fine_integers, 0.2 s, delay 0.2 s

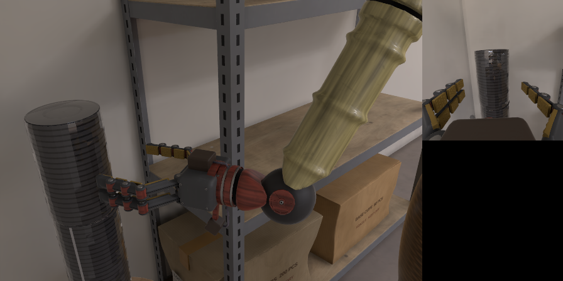R 637 -439 262, 48 -88 1, -88 -48 -1, 132. Camera 866 85 566, -56 -71 -43, -77 64 -4
63660,-43915,26238,15593,-9337,15729,13153

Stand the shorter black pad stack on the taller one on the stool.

62664,-41976,26193,15536,-9355,15693,13153
